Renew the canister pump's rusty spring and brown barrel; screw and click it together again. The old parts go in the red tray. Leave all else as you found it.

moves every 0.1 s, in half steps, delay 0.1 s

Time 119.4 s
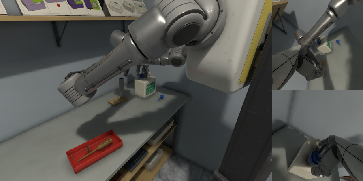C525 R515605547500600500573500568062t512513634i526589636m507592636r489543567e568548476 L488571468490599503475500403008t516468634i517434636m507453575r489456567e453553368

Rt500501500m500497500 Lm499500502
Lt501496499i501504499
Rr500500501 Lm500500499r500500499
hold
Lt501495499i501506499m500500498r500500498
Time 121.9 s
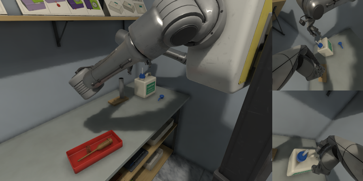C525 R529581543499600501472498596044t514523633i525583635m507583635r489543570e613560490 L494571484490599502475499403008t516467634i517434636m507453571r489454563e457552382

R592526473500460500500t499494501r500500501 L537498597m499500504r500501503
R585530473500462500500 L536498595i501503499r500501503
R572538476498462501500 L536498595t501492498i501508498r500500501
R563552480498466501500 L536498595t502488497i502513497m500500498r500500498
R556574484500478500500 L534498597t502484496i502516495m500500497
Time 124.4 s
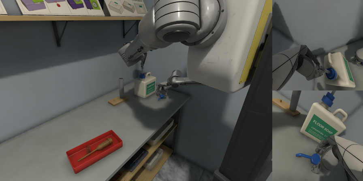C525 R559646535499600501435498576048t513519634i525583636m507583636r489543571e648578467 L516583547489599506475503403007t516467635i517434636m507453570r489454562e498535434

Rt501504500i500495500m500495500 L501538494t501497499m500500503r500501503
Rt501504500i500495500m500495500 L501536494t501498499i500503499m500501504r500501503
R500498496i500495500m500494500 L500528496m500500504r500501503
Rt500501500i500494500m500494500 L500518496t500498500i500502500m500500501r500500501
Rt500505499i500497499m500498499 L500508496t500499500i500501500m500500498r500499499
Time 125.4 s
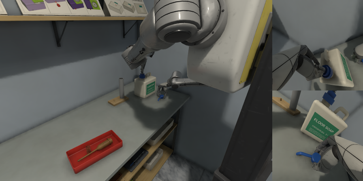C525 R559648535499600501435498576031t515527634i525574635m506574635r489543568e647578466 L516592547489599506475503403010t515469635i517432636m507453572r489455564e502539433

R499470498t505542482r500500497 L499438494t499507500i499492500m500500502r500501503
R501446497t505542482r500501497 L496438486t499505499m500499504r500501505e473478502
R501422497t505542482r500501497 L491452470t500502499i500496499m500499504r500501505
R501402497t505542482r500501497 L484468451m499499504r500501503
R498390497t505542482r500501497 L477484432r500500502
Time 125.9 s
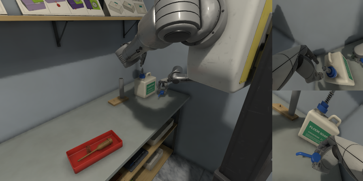C525 R559635535499600502435498576031t515527634i526574635m507574635r489545563e650576468 L515579544489599506475504403020t514474634i516424636m507452576r489456569e494536432

R498386497t505542482e517464539 L470492415m500500502
R498386497t505542482r500501499e513462544 L466498403i500501500m500500502r500500501
R496386498t505542482r500501499e504462545 L464498397
R487386501t505542482e492464547 L465498395m500500502
R473390505500502500500t505542482e472466550 L465498395m500501501
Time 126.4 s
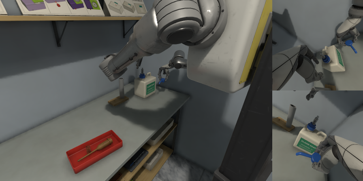C525 R558606535499600502435498576031t515527634i526574635m507574635r489546560e656568477 L507577521489599507475504403020t515474634i516424635m507452579r489457571e478547415

R454400510499504498500t505542482 L463498396m500501501
R435412517499508498500t505542482 L462498397
R417426521500510500500t505542482 L462498397
R408442522500512500500t505542482 L462498394
R405456521500512500500t505542482 L465496395
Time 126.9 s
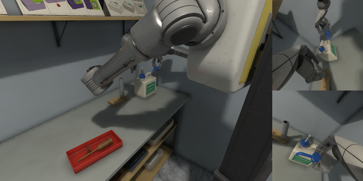C525 R542583540499600502440498580031t515527634i526574635m507574635r489546560e641561489 L497576494489599507475504403019t515474634i516425635m507453580r489457571e464554392

R411466520500510500500t505542482 L467498398
R424472519501508502500t505542482 L470498410
R435480517503508501500t505542482 L475498426
R440488516503508501500t505542482 L482498445
R449500513t505542482 L489498464
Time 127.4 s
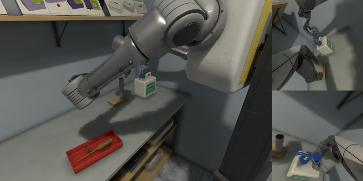C525 R521576545499600501447499585031t515527634i526574635m507574635r489546560e616555495 L489576471489599507475504403019t515474634i516425635m507453580r489457571e455556369

R472518508501502502500t505542482 L497498483
R492528503t505542482
R502520499t505542481
Rt505542481 L503498498
Rt505542482
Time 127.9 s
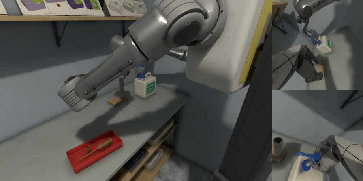C525 R515580547499600501449498586031t515527634i526574635m507574635r489546560e609555494 L488576468489599506475503403019t515474634i516425635m507453580r489457571e454555365

Rt505542482
Rt505542482
Rt505542482
Rt505542482 L503500501
Rt505542482
Rt505542481
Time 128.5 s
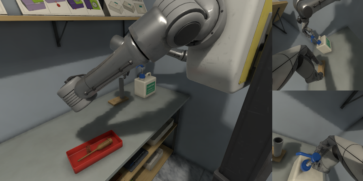C525 R515580547499600502449498586031t515527634i526574635m507574635r489546560e609555494 L488576468489599506475503403019t515474634i516425635m507453580r489457571e454555365

Rt505542481
Rt504542482
Rt504542482
R503498501t504542482
R506498501t504542481
R506502501t504542481
R503510498t504542482
R501516497t504542482
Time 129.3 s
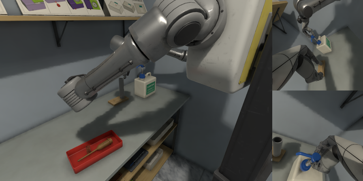C525 R516581547499600502449498586031t515527634i526574635m507574635r489546560e610555494 L488576468489599506475503403019t515474634i516425635m507453580r489457571e454555365

R502518499t504542482
R503518498t504542481
R503518498t504542481e500500500
R503520498t504542482
R502524499t504542482
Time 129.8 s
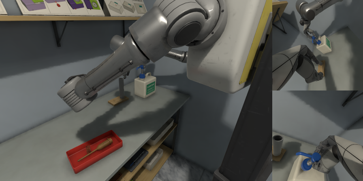C525 R516584547498600502449497586031t515527634i526574635m507574635r489546560e610556493 L488576468489599506475503403019t515474634i516425635m507453580r489457571e454555365

Rt504542482
R503520498t505542482
R503504498499500498500t505542482
R503494498t505542482
R503484498t505542482
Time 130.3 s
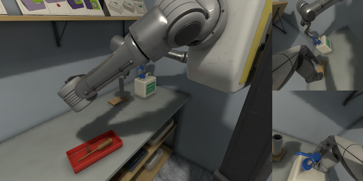C525 R516586547499600502449498586031t515527634i526574635m507574635r489546560e610556493 L488576468489599506475503403019t515474634i516425635m507453580r489457571e454555365

R503474498t505542482
R502470496t505542482
R502472496t505542482
R502480499t505542482
Rt505542482
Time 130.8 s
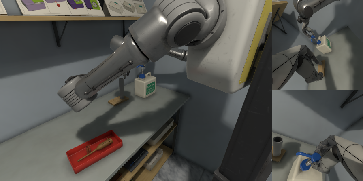C525 R516580547499600502449498586031t515527634i526574635m507574635r489546560e610555494 L488576468489599506475503403019t515474634i516425635m507453580r489457571e454555365

Rt505542482
Rt505542482
Rt505542482
R502508496t505542482
R502522496t505542482
R502526499t505542482
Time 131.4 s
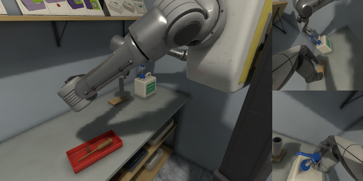C525 R516580547499600502449498586031t515527634i526574635m507574635r489546560e610554494 L488576468489599506475503403019t515474634i516425635m507453580r489457571e454555365

R502520499t504537486i497481494m499481493
R502510499t501516496i499492498m500492497
R503504498t500499500i500501500m500499500
R503500498m500501500
Ri500501500
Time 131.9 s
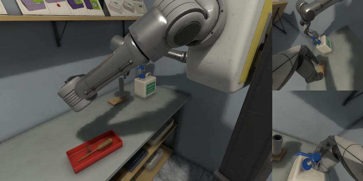C525 R516585547499600502449498586033t514525634i526575635m507575635r489546560e610556493 L488576468489599506475503403019t515474634i516425635m507453580r489457571e454555365

Rt500501500i500501500m500501500
Rt500499500i500502500m500502500
Rt499495500i500506500m500506500r500499502
R502496499t499491500i499509500m500510500r500499506
R502482499i499509500m500509500r500499507
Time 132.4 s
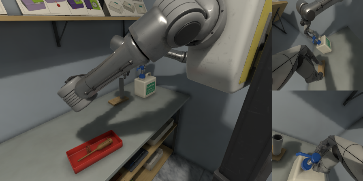C525 R516585547499600502449498586040t514523634i526579635m507578635r489546560e610556493 L488576468489599506475503403019t515474634i516425635m507453580r489457571e454555365

R502464499i500504500m500504500r500499506
R504450495t500499500r500499505
R509444492i500499500m500499500r500499504
R523454484
R539472471e531500504
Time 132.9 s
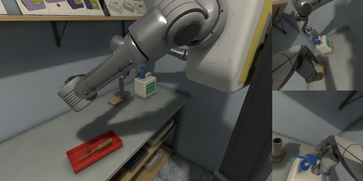C525 R517576547499600502449498586055t513516634i526586635m507586636r489544570e610554495 L488576468489599506475503403019t515474634i516425635m507453580r489457571e454555365

R559488459e550514497
R574496449e564524489
R584498443e572528483
R589500438
R589502438
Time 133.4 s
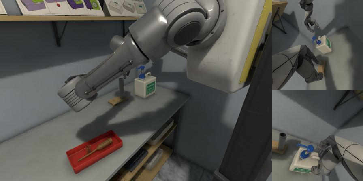C525 R532572536498600502449497586054t513516634i525586635m507586636r489544571e625558493 L488576468490599506475503403019t515474634i516425635m507453580r489457571e454555365

R589500438
R580500443
R570500449
R556500461
R540500470
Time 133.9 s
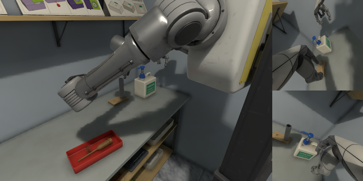C525 R553572521498600502449497586054t513516634i525586635m507586636r489544571e644564485 L488576468490599506475503403019t515474634i516425635m507453580r489457571e454555365

R523500484
R509500492
hold
hold
hold
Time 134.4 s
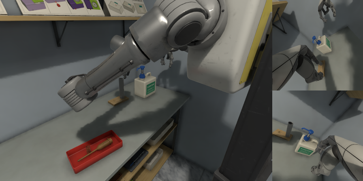C525 R559573517499600502449498586054t513516634i525586635m507586636r489544571e649565483 L488576468489599506475503403019t515474634i516425635m507453580r489457571e454555365

hold
hold
hold
hold
hold
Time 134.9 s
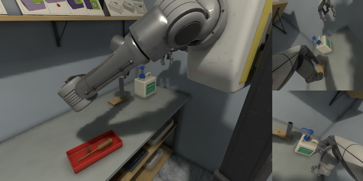C525 R559573517499600502449498586054t513516634i525586635m507586636r489544571e649565483 L488576468489599506475503403019t515474634i516425635m507453580r489457571e454555365

hold
hold
hold
hold
hold
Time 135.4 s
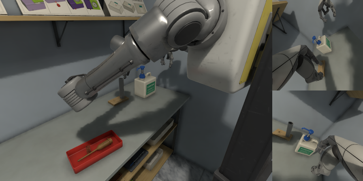C525 R559573517499600501449498586054t513516634i525586635m507586636r489544571e649565483 L488576468489599506475503403019t515474634i516425635m507453580r489457571e454555365

done
